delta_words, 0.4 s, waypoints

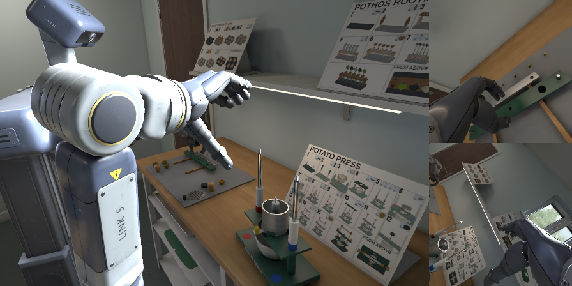R 15 136 402, 57 71 41, 13 -58 81, 96, tips 15 -12 123, 21 106 124, 4 106 125, -13 107 122, -28 104 102. L -128 602 1396, 0 100 0, -83 0 -55, 40, tips 15 -19 124, 24 -74 125, 7 -75 125, -10 -40 66, -21 -39 59. Base. Camera 675, -2 37 93, 100 6 0

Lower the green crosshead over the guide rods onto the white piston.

R right 0 tipaway 0 L left 2 down 33 near 1 tipaway 0 close 1t500500500i500500500m500500500r500500499l499500499 B500500500
